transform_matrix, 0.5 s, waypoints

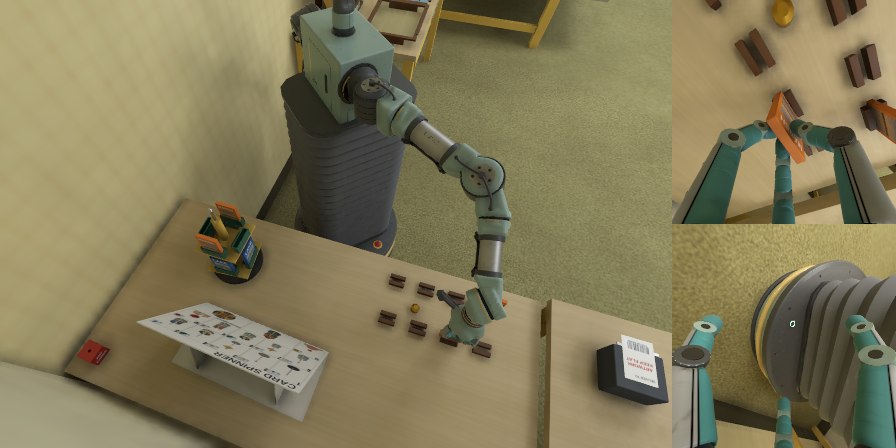R -79 -312 407, -12 48 -87, 42 82 39, 142, tips 0 -82 147, 71 41 147, -71 41 147. L 64 796 829, 1 0 -100, -70 -71 -1, 11, tips 0 16 146, 10 -7 145, -10 -7 145. Base. Camera 470 894 1820, -22 -48 -85, -90 44 -1
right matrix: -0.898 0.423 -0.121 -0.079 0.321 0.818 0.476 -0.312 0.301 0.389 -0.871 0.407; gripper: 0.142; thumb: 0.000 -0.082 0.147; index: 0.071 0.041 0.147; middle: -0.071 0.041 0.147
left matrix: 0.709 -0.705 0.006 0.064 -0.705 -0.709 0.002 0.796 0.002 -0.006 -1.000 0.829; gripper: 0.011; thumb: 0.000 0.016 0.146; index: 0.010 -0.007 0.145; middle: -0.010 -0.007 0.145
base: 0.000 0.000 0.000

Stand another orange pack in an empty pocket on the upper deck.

right matrix: -0.898 0.423 -0.122 -0.079 0.321 0.818 0.477 -0.313 0.302 0.389 -0.870 0.407
left matrix: 0.510 -0.860 0.022 0.164 -0.860 -0.510 0.025 0.740 -0.010 -0.032 -0.999 0.883; gripper: 0.000; thumb: 0.000 0.010 0.143; index: 0.007 -0.004 0.143; middle: -0.007 -0.004 0.143
